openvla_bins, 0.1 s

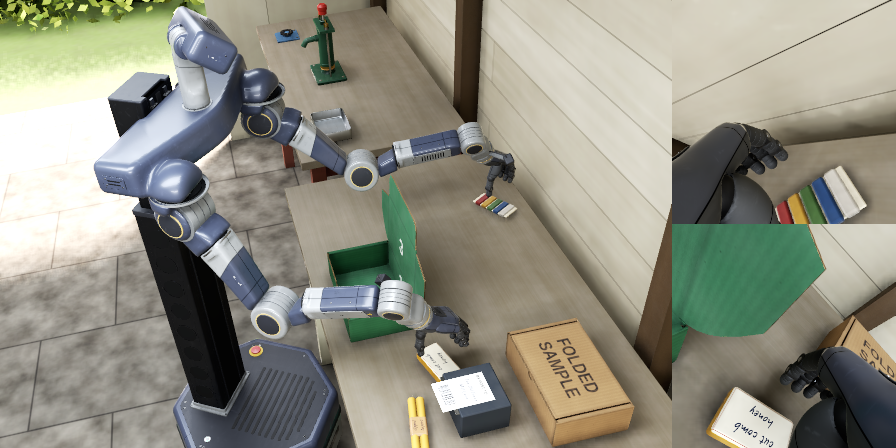R 229 268 1620, 9 78 62, 89 -34 31, 74, tips 15 2 124, 21 91 126, 4 91 125, -13 92 122, -27 92 108. L 466 -111 2061, 10 78 62, -72 48 -49, 72, tips 15 -3 125, 21 -91 126, 4 -91 125, -13 -91 122, -27 -93 108. Base. Camera 1314, -8 -78 -62

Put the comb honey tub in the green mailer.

128 133 132 128 128 128 195 128 128 128 128 128 128 128 128 128 128 128 128 128 128 128 128 134 132 128 126 127 193 128 128 128 128 128 128 128 128 128 128 128 128 128 128 128 128 128 128
